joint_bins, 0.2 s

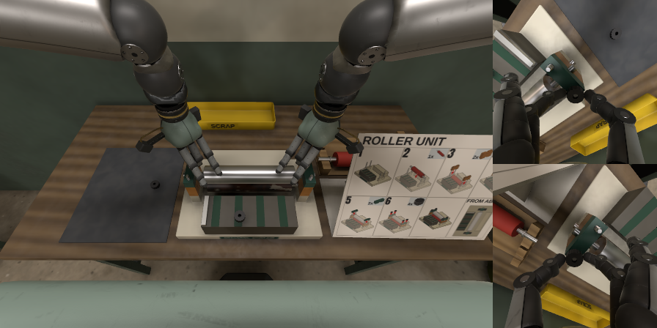R joints 131 33 -125 123 -63 23 43, 445 -162 135, 0 0 -100, -67 74 0, 27, tips 0 -24 144, 23 84 142, 0 21 146, -23 87 141. L joints 125 33 -116 122 -70 21 40, 444 147 135, 0 1 -100, 72 69 1, 27, tips 0 24 145, 23 -89 140, 0 -21 146, -23 -89 140. Torso joints 712. Base. Head 0 55. Camera 127 0 558, 57 0 -82, 0 -100 0

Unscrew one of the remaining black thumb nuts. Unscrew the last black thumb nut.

123 130 135 127 121 127 208 74 128 127 128 128 136 123 128 129 128 128 131 125 133 127 122 129 134 129 49 72 128 129 128 128 125 125 128 127 128 128 123 124 128 128 128 128 128 128
